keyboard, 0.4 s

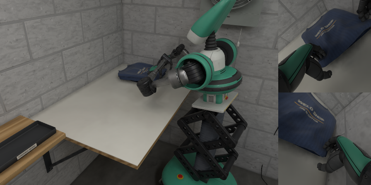R 243 691 1747, 4 100 7, -83 -1 56, 52, tips 15 13 124, 21 80 125, 4 80 125, -13 81 122, -28 83 109. L 141 696 1557, 8 99 11, 75 1 -66, 53, tips 15 -13 124, 21 -81 125, 4 -81 125, -12 -81 121, -27 -83 109. Base. Camera 1563, 1 47 88, 100 -1 0

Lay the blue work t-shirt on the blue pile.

R> r1 s1 x1 L> d1 r2 s1 x1
